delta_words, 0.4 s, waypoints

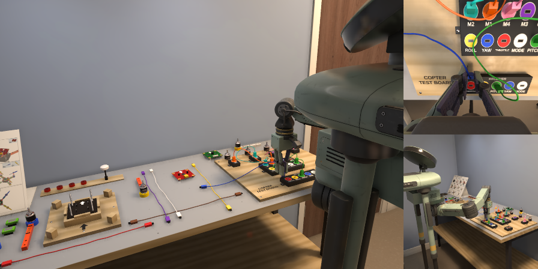R 296 483 986, 0 100 0, 93 0 38, 13. Base. Camera 539, -1 31 95, 100 5 0

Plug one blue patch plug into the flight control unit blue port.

R up 40 tipaway 0 close 7 B501500500
